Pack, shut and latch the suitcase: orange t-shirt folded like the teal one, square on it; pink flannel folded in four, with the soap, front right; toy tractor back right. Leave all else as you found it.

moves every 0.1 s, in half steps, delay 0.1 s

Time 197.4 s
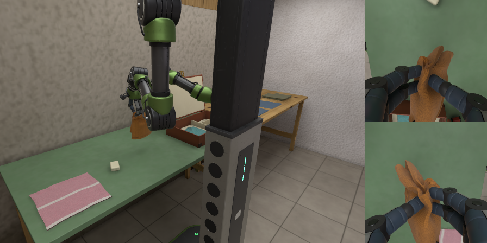C521 R458598558494600494573500432003t500490642i512511645m488510644e553571528 L438598537506600506427501568005t500510643i512488645m488488645e481571447

hold
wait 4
B500499500
B500495500
L501498499501500501500 B500487500
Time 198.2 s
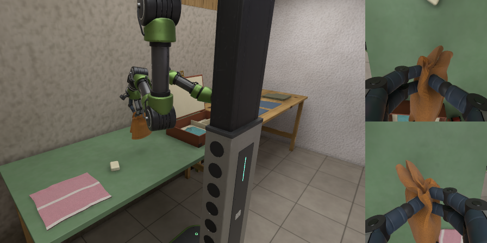C521 R458598558494600494573500432003t500490642i512511645m488510644e554571529 L438598537506600506427501568005t500510643i512488645m488488645e482571448

B500478500
B500469500
B500460500
B500453500
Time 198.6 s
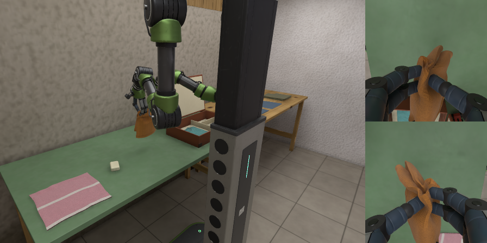C521 R467598567494600494573500432003t500490642i512511645m488510644e562571538 L447598546506600506427500568005t500510643i512488645m488488645e490571457

B500447500
B501442501
B501438501
B500435500
